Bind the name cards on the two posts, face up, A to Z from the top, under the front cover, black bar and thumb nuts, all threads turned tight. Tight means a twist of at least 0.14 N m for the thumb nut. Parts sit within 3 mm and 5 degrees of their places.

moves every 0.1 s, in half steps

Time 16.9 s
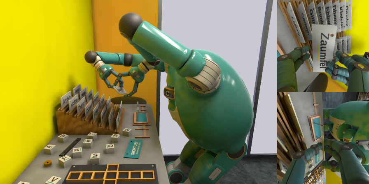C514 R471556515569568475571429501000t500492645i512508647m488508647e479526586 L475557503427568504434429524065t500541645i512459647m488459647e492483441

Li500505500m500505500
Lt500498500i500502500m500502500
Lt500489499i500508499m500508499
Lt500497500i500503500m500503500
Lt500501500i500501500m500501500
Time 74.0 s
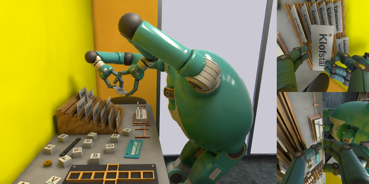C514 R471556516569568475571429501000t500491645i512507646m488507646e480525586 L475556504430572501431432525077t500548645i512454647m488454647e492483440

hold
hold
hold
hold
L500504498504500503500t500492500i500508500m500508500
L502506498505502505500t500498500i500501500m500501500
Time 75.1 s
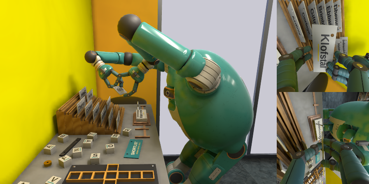C514 R471556516569568475571429501000t500491645i512507646m488507646e480525586 L475558503428570504433430524061t500540646i512461647m488462647e491484440

Lt500492499i500506499m500506499
Lt500497500i500502500m500502500
Lt500493499i500506499m500505499
Lt500501500i500501500m500500501
Lt500501500
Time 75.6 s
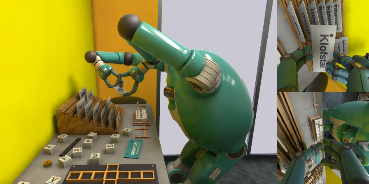C514 R471556516569568475571429501000t500491645i512507646m488507647e480525586 L475558503428570504433430524054t500536645i512465646m488465646e491484440

Rt500509496i500494498m500492497
Rt500503499i500498499m500497499
Rt500499500i500501500m500501500
Rt500498500i500502500m500502500 Lm500500499
Rt500497500i500503500m500503500 Lt500499500
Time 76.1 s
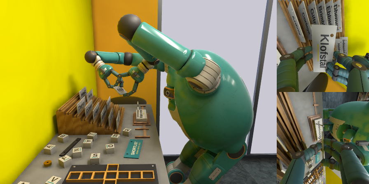C514 R471556516569568475571429501002t500490645i512509646m488509647e480525586 L475558503428570504433430524055t500537645i512465647m488465647e491484440

Rt500496500i500504500m500504500
Rm500504500
hold
Rt500499500m500502500
Ri500501500
R498498500 L502502498
R487490505 L511510496t500498500
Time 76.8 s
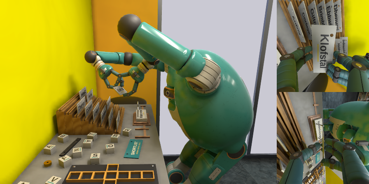C514 R471556516569568475571429501011t500485645i512513646m488514647e480524586 L475558503428570504433430524055t500537645i512465647m488465646e491484440

R473480511501500504500 L520518494501498496500e502502509
R455480519505498517500 L527520495501496486500
R442486525507496528500e497470487 L533518499501492476500
R438490526508498532500 L531512500502490472500
R439494526510498533500 L528512502502492472500
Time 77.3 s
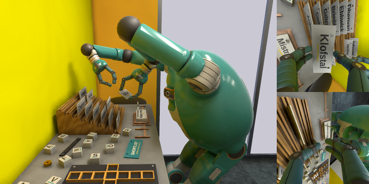C514 R458552521556580479582443499011t500485645i512514646m488514647e479519583 L483563503440580502422441519055t500536646i512465647m488464646e490486440

R439494526510496533500e504462493 L526510503502492470500
R440494524509496535500e505460495 L526508503502490470500
R439494526509498535500e504472499 L526510503502490470500
R441496527509498535500e504482501 L526510503502492470500
R441494527509498535500e509482506 L526510503502492470500t500499500
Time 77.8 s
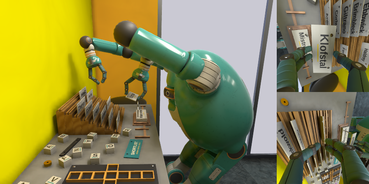C514 R441551529528595488596471498011t500485645i512514646m488514647e480511582 L491566503465594499407465512055t500536646i512465647m488464646e487491437

R441494527509496535500e507484506 L526510503502490470500
R441496527509496535500e505488505 L526512501502490470500i500502500
R440498524507496534500e508492510 L526512501502492470500
R447514520508498532500 L524520501502492472500
R456522514508498532500 L522526502501494476500
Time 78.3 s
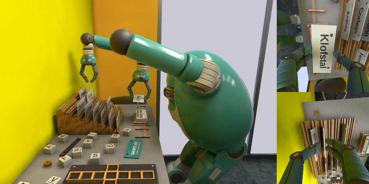C514 R425550535500600495600500500011t500485645i512514646m488514647e482509584 L498569504490600500401490504055t500536646i512465647m488464646e484498434

R472528508507498526500 L518532502501496484500
R483522503505498517500 L510528500
R494514501502500509500 L504516499
L502506500500500500500
hold
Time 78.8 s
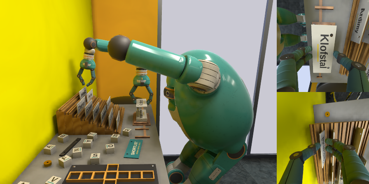C514 R419556537483598500598517501011t500485645i512514646m488514647e483511587 L502575504500600500400500501055t500536646i512465647m488464646e482503434

hold
hold
R496506499 L498502500500498500500
R492514498 L498506502
R490524498 L498510502500498500500
R490528498 L500512500
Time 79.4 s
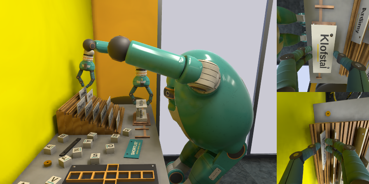C514 R418558536483599500598517501011t500485645i512514646m488514647e482512586 L501576504500600500400500500055t500536646i512465647m488464646e482504434

R494524499 L500512498
R498516500 L500510500
R498508500 L500506500i500502500
hold
hold
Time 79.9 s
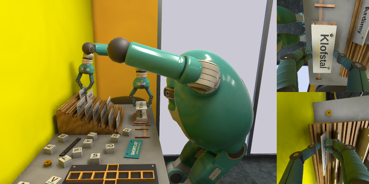C514 R417562536483598500598517501011t500485645i512514646m488514647e481514586 L501579504500600500400500500055t500536646i512465647m488464646e481505434

hold
Rt500505500i500495500m500494500 L500512500
L500526500498500502500t500499499
Rt500505500i500495500m500494500 L500538500497500504500
Rt500505500i500495500m500494500 L500544500497500504500
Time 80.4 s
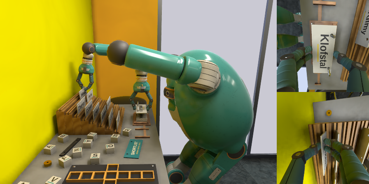C514 R417562536483598500598517501003t500490646i512509647m488509647e481514586 L501585504498600499400498500055t500536645i512465647m488464646e481507436

Rt500500499i500498500m500499499 L500538500
Rt500505497i500497498m500495497 L500526500500500502500t500498500
Rt500510495i500493497m500492496 L500514500
Rt500514494i500491496m500489496
Rm500490496
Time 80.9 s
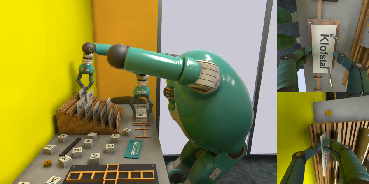C514 R417562536483599500599517501000t500491645i512508646m488508647e481514586 L501590504497600498400497500054t500536645i512465647m488464646e480511438

R500500500i500491496 Li500502499
R500498500m500489495 Lt500504500i500497499m500496500
R502480500 Lt500512501i500489500m500490501
R506456499 Lt500513501i500487500
R522436494497500493500e506466493 Lt500508500i500492500m500493500
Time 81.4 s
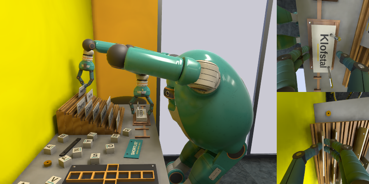C514 R418556536484599499599517501000t500492645i512508646m488508647e482512586 L501590504497600498400497500075t500547646i512455647m488456647e480511438

R537432489497502485500 L500496500t500502500e502490500
R553458482495502474500 L500482500
R562490474490502467500 L496466499499502504500t500499500
R564510474491504463500 L486448499498504512500
R566512475491504463500 L478430499498508522500
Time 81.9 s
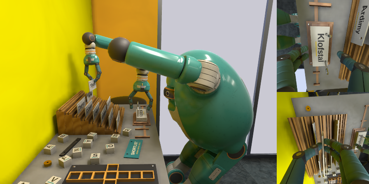C514 R434550530510599493599489498000t500492645i512508646m488508647e482508584 L499581504491600497400491502077t500547646i512454646m488454647e482505438

R564512474491502463500 L475428501499510526500
R565512472489502463500 L471430500498510530500
R562514474489504463500 L467434499497510532500
R564514474492504462500e494518499 L467434499497510532500
R566514475491504463500e497516504 L469434500498510530500
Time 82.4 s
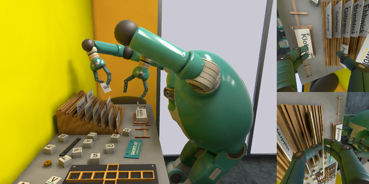C514 R453553523543589484590456498000t500492645i512508646m488508647e480514584 L490561504462593498408463512077t500547646i512454646m488454647e488489438

R565512472491504465500 L469438500498512530500
R564514474489502463500 L465450499497512532500
R562514476491502465500 L464468499497510532500
R551512480493502472500 L460496498498510530500
R536508485494502480500 L457522499498510528500e500502512
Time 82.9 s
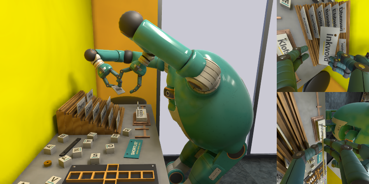C514 R470556516567571476573432500000t500492645i512508646m488508647e480521586 L479553504437578501424438522077t500547646i512454646m488454647e493482437

R518504491496502489500 L465530499498508522500
L478524499499506514500
L488514500498502508500
Rt500510495 L496506499500500502500
hold
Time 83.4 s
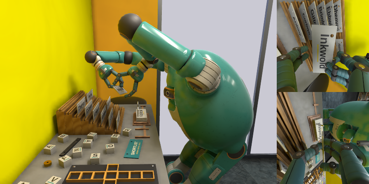C514 R471556515569568475571429501000t500492645i512508646m488508647e480523586 L475557504430571502431432525077t500547646i512454646m488454647e492484440

hold
hold
L502500500502502502500t500492500i500509500m500508500
L502498500503504505500t500499500i500502500m500501500
Lt500494500i500505500m500505500
L500500500i500505500m500505500
